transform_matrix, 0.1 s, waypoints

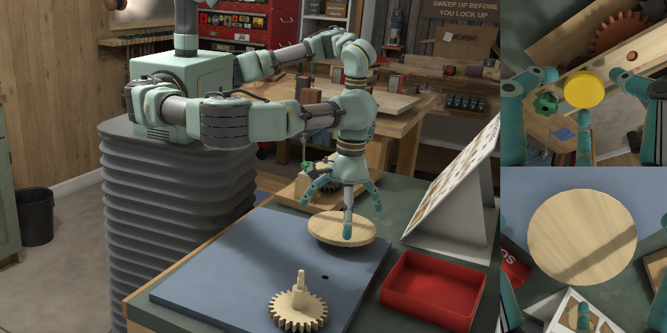R 539 -207 80, 0 0 -100, -32 95 0, 142, tips 0 -96 138, 83 48 138, -83 47 138. L 458 190 135, 1 0 -100, -20 -98 0, 70, tips 0 43 147, 37 -21 147, -37 -21 147. Base. Camera 732 -1208 565, -36 86 -35, 92 40 4
right matrix: -0.947 -0.320 -0.004 0.539 -0.320 0.947 0.000 -0.207 0.004 0.001 -1.000 0.080; gripper: 0.142; thumb: 0.000 -0.096 0.138; index: 0.083 0.048 0.138; middle: -0.083 0.047 0.138
left matrix: 0.980 -0.198 0.007 0.458 -0.198 -0.980 -0.001 0.190 0.008 0.000 -1.000 0.135; gripper: 0.070; thumb: 0.000 0.043 0.147; index: 0.037 -0.021 0.147; middle: -0.037 -0.021 0.147
base: 0.000 0.000 0.000

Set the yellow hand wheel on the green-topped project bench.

right matrix: -0.944 -0.330 -0.003 0.530 -0.330 0.944 0.001 -0.195 0.002 0.001 -1.000 0.100; thumb: 0.000 -0.083 0.146; index: 0.071 0.041 0.146; middle: -0.071 0.041 0.146
left matrix: 0.982 -0.186 -0.002 0.458 -0.186 -0.982 0.003 0.191 -0.003 -0.003 -1.000 0.135; gripper: 0.048; thumb: 0.000 0.031 0.147; index: 0.026 -0.015 0.147; middle: -0.026 -0.015 0.147
base: 0.001 0.000 0.001
